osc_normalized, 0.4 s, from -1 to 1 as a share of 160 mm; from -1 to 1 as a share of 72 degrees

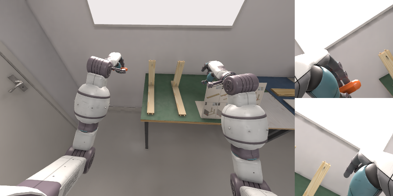R 700 -330 1159, 59 5 -81, 81 -4 59, 38, tips 22 18 153, 22 98 155, 9 54 93. L 759 206 1166, 53 -2 -85, -85 -2 -53, 21, tips 21 -34 154, 33 -75 155, 10 -76 154. Base. Head 2 46. Camera 127 3 1536, 70 3 -72, 4 -100 0

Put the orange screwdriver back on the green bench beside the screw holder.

[0.000, 0.000, 0.000, 0.000, 0.000, 0.000, 0.36, 0.000, 0.000, 0.000, 0.000, 0.000, 0.000, 0.000, 0.000, 0.000, 0.000, 0.000, 0.000, 0.000, 0.000, 0.000, 0.90, 0.000, 0.000, 0.000, 0.000, 0.000, 0.000, 0.000, 0.000, 0.000, 0.037, -0.416, 0.002, 0.000, 0.000]
